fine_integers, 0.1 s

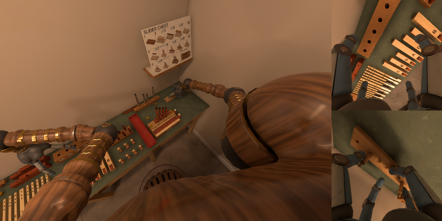R 815 -479 805, 48 12 -87, -25 97 0, 152, tips 0 -90 179, 22 0 179, 0 82 181, -23 0 178. L 536 541 980, 0 0 -100, 0 -100 0, 195, tips 0 110 179, 110 0 179, 0 -110 179, -110 0 179. Base. Head -25 56. Camera 102 -32 1715, 50 -24 -83, -42 -91 0
81534,-47946,80472,-3274,26016,888,15221,0,-8998,17876,2229,0,17894,19,8183,18087,-2280,-4,17850,53632,54072,98038,-31408,2,37,19540,0,10973,17884,10977,2,17882,0,-10982,17880,-10982,1,17879,0,0,0,-4378,9800

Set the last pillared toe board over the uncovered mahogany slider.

81535,-47978,80445,-3277,26019,884,13652,0,-7948,18096,2188,0,17884,40,6211,18080,-2268,-4,17852,53641,54081,98022,-31413,3,38,19540,0,10973,17884,10977,2,17882,0,-10981,17880,-10982,1,17879,0,-22,-3,-4355,9800
